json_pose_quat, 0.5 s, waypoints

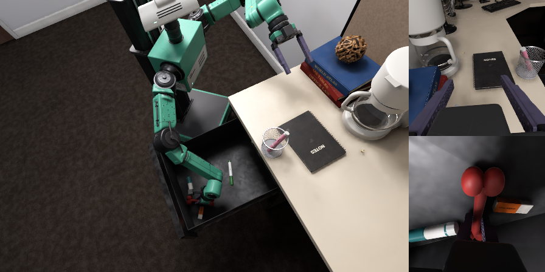R 294 -567 20, -41 -23 -88, 31 -95 11, 15. L 575 -50 541, 66 -59 -46, -67 -74 0, 80. Camera 558 -660 1184, -28 35 -89, 92 37 -15
{"right": {"position": [0.294, -0.567, 0.020], "rotation": [0.089, 0.960, 0.139, -0.227], "gripper": 0.015}, "left": {"position": [0.575, -0.050, 0.541], "rotation": [0.187, 0.798, -0.307, 0.483], "gripper": 0.080}}

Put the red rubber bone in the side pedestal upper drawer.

{"right": {"position": [0.301, -0.564, 0.034], "rotation": [0.094, 0.959, 0.144, -0.226], "gripper": 0.009}}
